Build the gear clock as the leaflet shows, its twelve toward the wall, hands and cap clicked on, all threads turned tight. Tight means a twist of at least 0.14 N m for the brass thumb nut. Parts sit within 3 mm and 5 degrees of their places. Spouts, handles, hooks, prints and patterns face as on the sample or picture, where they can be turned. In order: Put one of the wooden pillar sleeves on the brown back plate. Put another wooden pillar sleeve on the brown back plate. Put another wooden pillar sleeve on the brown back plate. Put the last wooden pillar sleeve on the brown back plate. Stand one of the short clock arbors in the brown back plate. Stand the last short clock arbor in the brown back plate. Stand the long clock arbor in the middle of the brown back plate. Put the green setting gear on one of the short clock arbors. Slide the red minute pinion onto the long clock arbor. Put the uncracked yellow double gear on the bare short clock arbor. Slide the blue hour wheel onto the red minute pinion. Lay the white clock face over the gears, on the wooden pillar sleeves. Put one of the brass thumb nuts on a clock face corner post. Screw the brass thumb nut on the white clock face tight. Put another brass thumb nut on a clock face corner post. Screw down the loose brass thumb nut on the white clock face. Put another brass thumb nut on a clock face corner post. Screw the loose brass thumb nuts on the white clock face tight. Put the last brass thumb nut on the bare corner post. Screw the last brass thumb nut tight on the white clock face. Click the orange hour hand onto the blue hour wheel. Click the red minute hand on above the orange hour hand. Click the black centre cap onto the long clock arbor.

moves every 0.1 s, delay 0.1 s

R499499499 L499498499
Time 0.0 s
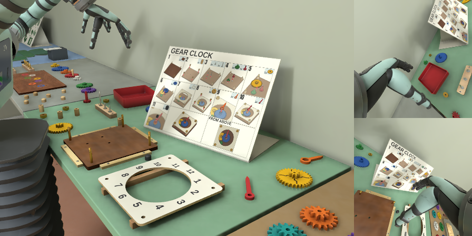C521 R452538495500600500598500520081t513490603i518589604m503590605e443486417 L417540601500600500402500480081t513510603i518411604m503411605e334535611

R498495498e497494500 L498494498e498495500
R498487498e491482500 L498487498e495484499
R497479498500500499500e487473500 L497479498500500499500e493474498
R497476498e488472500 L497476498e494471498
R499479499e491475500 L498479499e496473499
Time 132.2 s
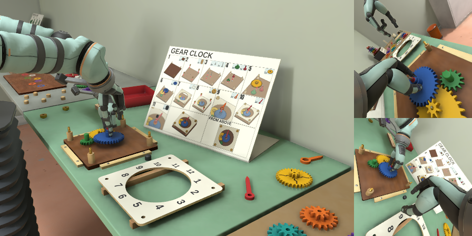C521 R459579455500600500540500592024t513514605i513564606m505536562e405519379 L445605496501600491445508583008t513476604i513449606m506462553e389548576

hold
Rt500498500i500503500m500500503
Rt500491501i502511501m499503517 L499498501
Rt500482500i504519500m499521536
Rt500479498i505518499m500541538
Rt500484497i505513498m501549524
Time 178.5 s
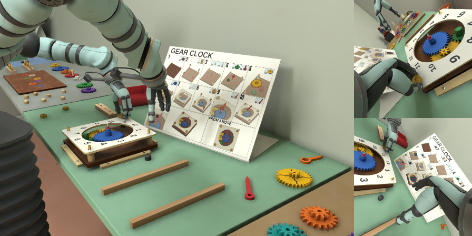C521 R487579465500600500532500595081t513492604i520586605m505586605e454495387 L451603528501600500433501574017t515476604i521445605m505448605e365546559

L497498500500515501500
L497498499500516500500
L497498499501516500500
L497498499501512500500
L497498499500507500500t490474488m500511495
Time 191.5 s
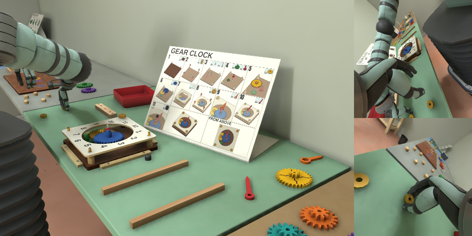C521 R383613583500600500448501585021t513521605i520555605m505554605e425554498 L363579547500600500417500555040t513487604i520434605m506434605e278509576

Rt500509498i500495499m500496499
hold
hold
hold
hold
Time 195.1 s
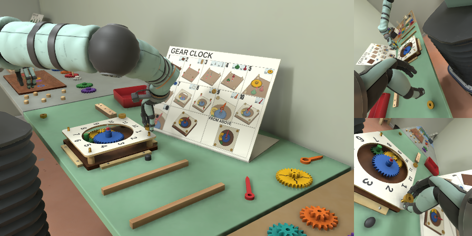C521 R478598490500600500462500593020t513522604i521555606m505554605e472527404 L363579546500600500417500555040t513487604i520434605m506434605e278510576

R499498499
hold
hold
hold
R498498501
hold
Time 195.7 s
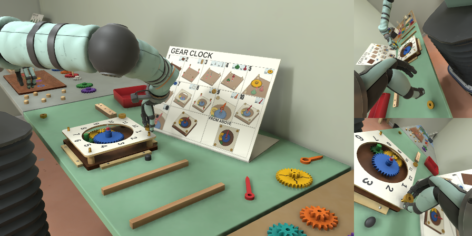C521 R478598490500600500463500593020t513522604i521555606m505554605e472527404 L363579546500600500417500555040t513487604i520434605m506434605e278510576

hold
hold
R500500499501500501500 L502507508500495500500i500501500
R500502498t500508498 L506516518500491500500
R499502499501500501500 L508523523500487500500
R499501500 L508527524500485500500
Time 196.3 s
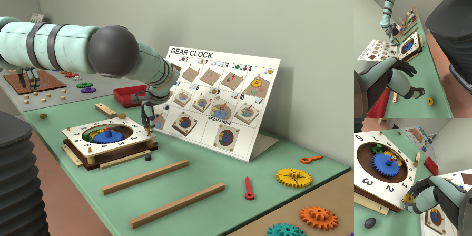C521 R478599490499600501463499593020t513522604i521555606m505554605e472528404 L365584552500600500412500547040t513487604i520435605m506434605e280513577

R499502499 L506531520500488500500
R499503499 L504534516501492500500
R499503499 L502534510501495499500
R499503499 L501531505
L500524501
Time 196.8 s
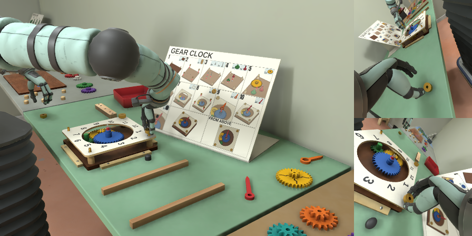C521 R478601490499600501463499593020t513522604i521555606m505554605e472529404 L368603561500600500405500532040t513487604i520435605m506434605e284523580

L499517500
L499508499
L499501499
hold
hold
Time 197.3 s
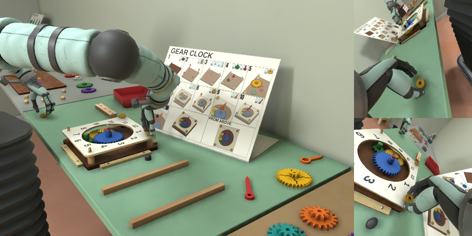C521 R477601490499600501463499593020t513522604i521555606m505554605e472529404 L368609561500600500405500532040t513487604i520435605m506434605e285527580

hold
hold
hold
L499499500
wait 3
Rt500504499i499497499m500498499 L499502499t500495500i500505500m500505500
Rt500499500i500499500m500499500 L499506499
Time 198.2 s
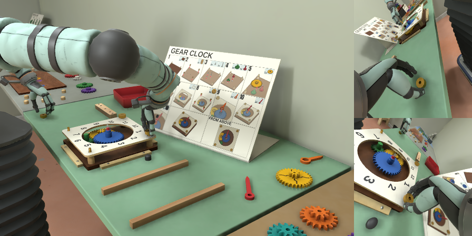C521 R477601490499600501463499593020t513522604i521555606m505554605e472529404 L368610561500600500405500532039t513487604i520435605m506434605e285527580

R499499500i500501500m500501500 L500508499i500506500m500505500
Rt500498500i500502500m500502500 L500508499t500496500i500506500m500505500
Rt500498500i500503500m500503500 Li500505500m500505500
Rt500498500i500503500m500503500 L499500499t500497500i500506500m500505500
Rt500492500i500509500m500510500 Lt500497500i500506500m500505500
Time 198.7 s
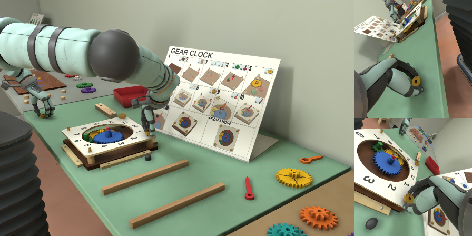C521 R477602490499600501463499593025t513519604i521558606m505556606e472529404 L368613561500600500405500532025t513480604i520444605m506443605e286529580

R499499500t500487500i500513500m500514500 Lt500499500i500502500m500505500
R499500504499500499500t500489500m500513500 Lt500501500i499500499m500505500
R498501509t500494500 Lt500497500i499503499m500500499
R494500508500500499500 Lt500492499i499506499m500501499
R489499505i499501500 Li500505499
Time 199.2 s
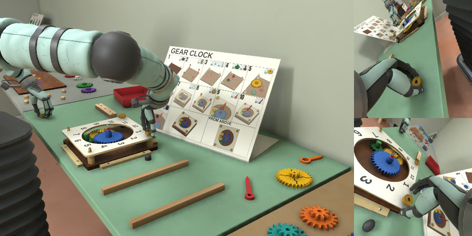C521 R477602492500600500463500593051t512507604i521571606m505571606e473530406 L368613561500600500405500532022t513481605i520447605m506447605e286529580

R486499504
R484499507 Lt501493499m500502499
R488498512
R495498516t500505501 Lt502493499
R504498516
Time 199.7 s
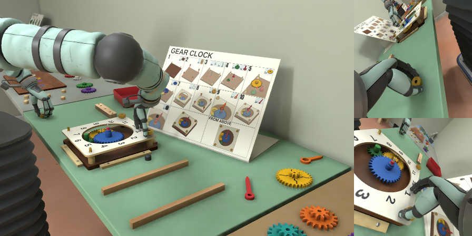C521 R471602497500600500463500593056t515503604i520571606m505572606e474532409 L368613561500600500405500532021t512480605i521447605m506446605e286529580

R512498513t496505500
R517499505 L500499500
R518500495t492499499
R513500486t494496500
R506499481t497494500 Li499505499
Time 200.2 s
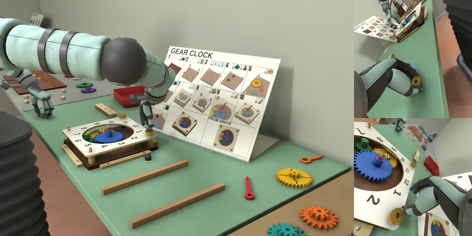C521 R476602501500600500463500593046t513513605i520571606m505572606e474534412 L368614562500600500405500532021t513480605i521447605m506446605e286529580

R496498482t499494500
R488498486t501494500
R484498495t503496500
R483499503t504498500
R486499510t505501500
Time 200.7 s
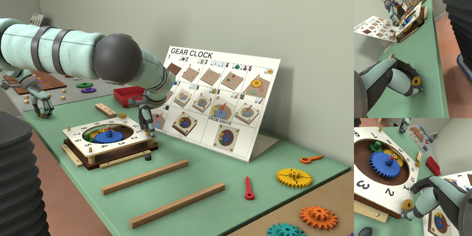C521 R474602493500600501463500593055t508504604i520571606m505572606e473531406 L368613561500600500405500532021t513480605i521447606m506446605e286529580

R492498515t504504500
R501498517t502506500
R510498515t499507500
R516499507t494506500
R519499499t492503500
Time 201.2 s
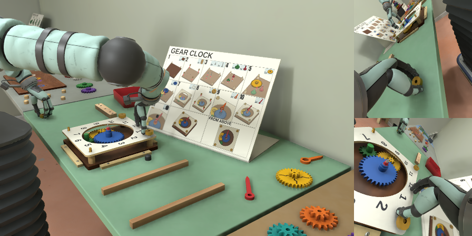C521 R472602501500600500464500593050t521509604i520571606m505572606e474534412 L367613561500600500405500532021t513480605i521447606m506446605e286529580

R515499490t491498500 L500499499500500501500
R509500483t494495500 L500498498
R500499480t497492501 Lt502492498i498506498
R491498483t499493501 Lt502493498i499505498m500502500
R485499491t502494500
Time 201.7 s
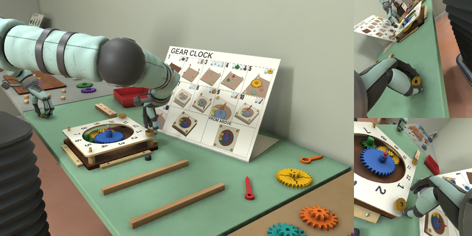C521 R477602495500600501463500593050t508509604i520571606m505572606e473532407 L368613561499600500405499532021t513480605i520448606m506446605e286529581

R483499499t504497500e500496500 Li499505499
R485499508t505500500e503498508 Lm499501500
R489498514t505503501e504504512
R498498517t503506501
R506498516t500507500
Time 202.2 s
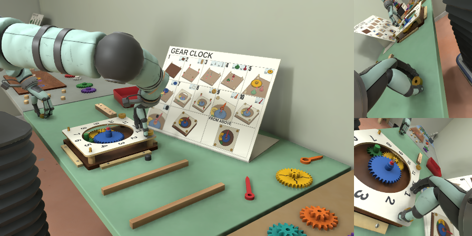C521 R470602497500600500463500593058t515501604i520571606m505572606e474532410 L368613561500600500405500532021t514480604i520447606m505446606e286529581

R514499510t496507500
R519499503
R517499493t490500500
R513500485t490495500 Lt500494499
R504500480t493492500
